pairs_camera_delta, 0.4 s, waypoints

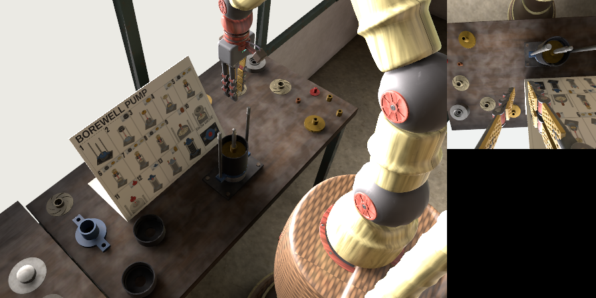R 35 -173 1146, 1 60 80, -67 59 -44, 29. Base. Camera 1060, -1 -59 -81

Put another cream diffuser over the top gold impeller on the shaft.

position x=+6 y=-56 z=+148 rotation rx=+0.8 ry=-0.1 rz=+0.0 | base forward=+0 left=+0 turn_left=+0.0
